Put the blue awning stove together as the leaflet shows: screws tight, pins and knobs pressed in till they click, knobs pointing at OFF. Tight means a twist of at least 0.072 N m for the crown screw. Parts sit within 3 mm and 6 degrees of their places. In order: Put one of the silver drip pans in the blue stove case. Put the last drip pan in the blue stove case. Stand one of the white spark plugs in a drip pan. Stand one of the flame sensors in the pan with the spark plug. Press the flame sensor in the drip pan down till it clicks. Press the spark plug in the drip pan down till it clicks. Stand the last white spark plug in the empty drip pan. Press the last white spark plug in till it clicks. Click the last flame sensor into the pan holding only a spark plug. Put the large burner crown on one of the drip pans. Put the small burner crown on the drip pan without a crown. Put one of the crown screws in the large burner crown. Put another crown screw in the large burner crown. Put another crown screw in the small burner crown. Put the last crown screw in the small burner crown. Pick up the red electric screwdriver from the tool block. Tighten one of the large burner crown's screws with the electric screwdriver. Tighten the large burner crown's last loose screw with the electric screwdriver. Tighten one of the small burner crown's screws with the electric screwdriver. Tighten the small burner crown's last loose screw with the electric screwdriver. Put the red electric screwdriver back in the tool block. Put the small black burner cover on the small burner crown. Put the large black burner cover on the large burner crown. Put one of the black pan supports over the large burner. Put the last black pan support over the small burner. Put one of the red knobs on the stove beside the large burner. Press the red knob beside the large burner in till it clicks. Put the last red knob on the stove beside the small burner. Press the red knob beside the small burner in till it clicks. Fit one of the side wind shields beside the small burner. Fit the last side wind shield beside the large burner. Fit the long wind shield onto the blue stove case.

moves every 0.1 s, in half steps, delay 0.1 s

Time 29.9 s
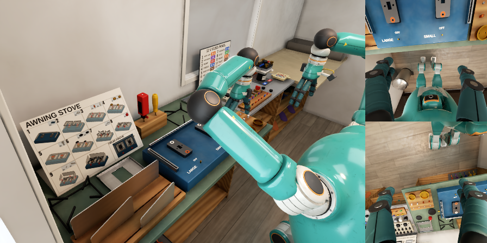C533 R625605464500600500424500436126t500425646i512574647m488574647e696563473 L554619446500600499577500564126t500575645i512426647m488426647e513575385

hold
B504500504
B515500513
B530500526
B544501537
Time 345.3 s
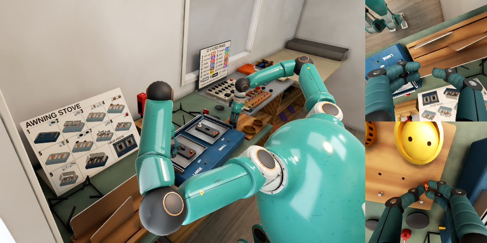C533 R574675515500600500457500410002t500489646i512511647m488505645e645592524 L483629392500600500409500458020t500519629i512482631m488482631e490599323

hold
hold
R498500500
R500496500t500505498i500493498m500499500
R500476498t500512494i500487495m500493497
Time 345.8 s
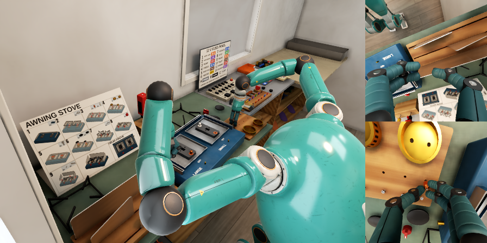C533 R573673515500600500457500410002t500489646i512511647m488505645e645591524 L483629392500600500409500458020t500519629i512482631m488482631e490599323

R500452498t500520489i500481491m500488494
R496426496496498502500t500521488i500480490m500487493
R490412490t500519490i500478490
R470426468496496502500m500493496e480468488
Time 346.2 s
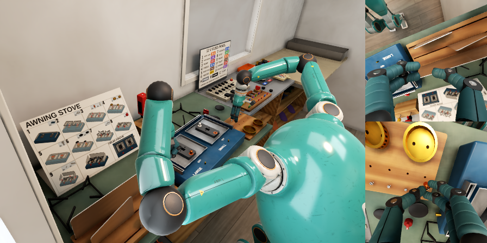C533 R573663515500600499457499410000t500492644i512512647m488499642e647588522 L483629392500600500409500458020t500519629i512482631m488482631e490599323

R448452444494496502500t500517491i500477489m500493497e452470490
R434476430494496502500e432480492
R428492424496498502500e422484490
R428500422496498502500
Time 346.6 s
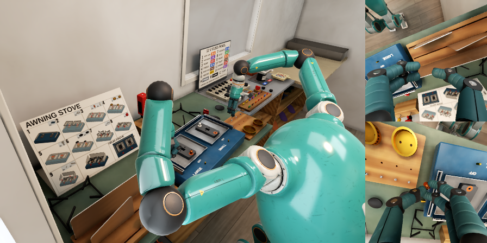C533 R564651504498600496460495409000t500492644i512512647m488499642e639582520 L483629392500600500409500458020t500519629i512482631m488482631e490599323

R430502424496496502500
R436506430496496502500
R444510440496498502500
R456516454
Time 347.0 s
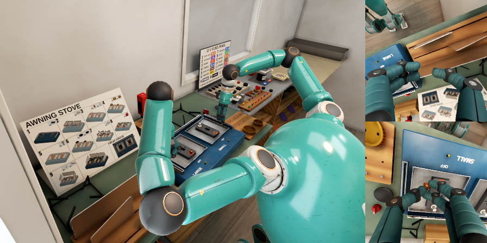C533 R549652487498600493462493408000t500492644i512512647m488498642e621581517 L483629392500600500409500458020t500519629i512482631m488482631e490599323

R470522468498500502500
R486516484
hold
Ri500476488
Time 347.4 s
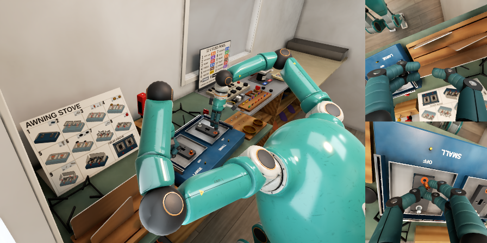C533 R542656479497600491462491408000t500492644i512512647m488498642e612582515 L483629392500600500409500458020t500519629i512482631m488482631e490599323

hold
hold
R502504504492498506500
R504510506486498510500
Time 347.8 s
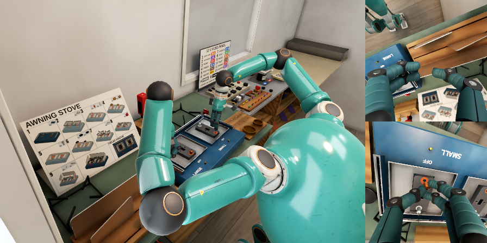C533 R542656479497600491462491408000t500492644i512512647m488498642e612582515 L483629392500600500409500458020t500519629i512482631m488482631e490599323

R504512506488500510500
R504510504492500508500
R500508502496500504500
R498510500
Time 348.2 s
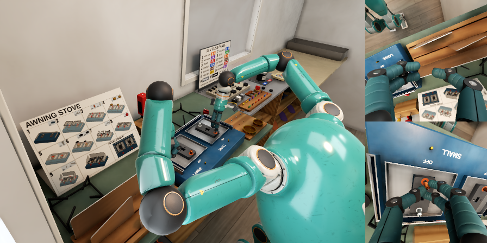C533 R543658480490598483464480409000t500492644i512512647m488498642e618586518 L483629392500600500409500458020t500519629i512482631m488482631e490599323

R498510500
R500510502t500516492i500475487e498498498
hold
R500508502
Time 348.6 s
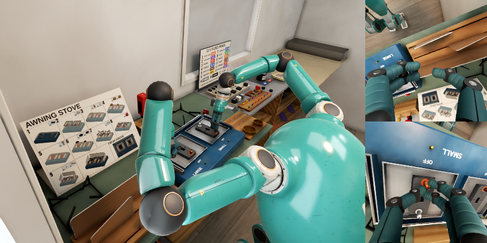C533 R543659480490598482464479409000t500492644i512512647m488498642e618586518 L483629392500600500409500458020t500519629i512482631m488482631e490599323

hold
hold
hold
R500510502
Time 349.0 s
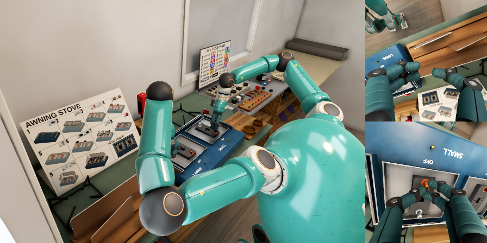C533 R543659480490598482464479409000t500492644i512511647m488498642e618586518 L483629392500600500409500458020t500519629i512482631m488482631e490599323

R500514502
R502516502
R502520502
hold
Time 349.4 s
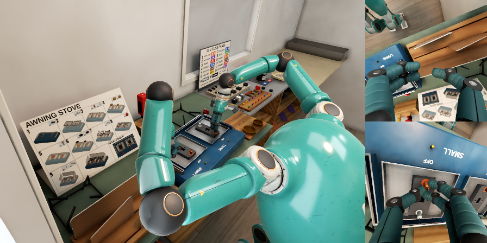C533 R543660480489598482464479409000t500492644i512511647m488498642e618587519 L483629392500600500409500458020t500519629i512482631m488482631e490599323

hold
hold
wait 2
R502520502
R504522502
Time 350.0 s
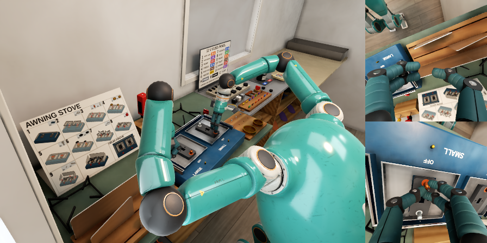C533 R543660480489598482464479409000t500492644i512511647m488498642e618587519 L483629392500600500409500458020t500519629i512482631m488482631e490599323

R504522502
R502516502
Rt500515493
R502516502500500498500
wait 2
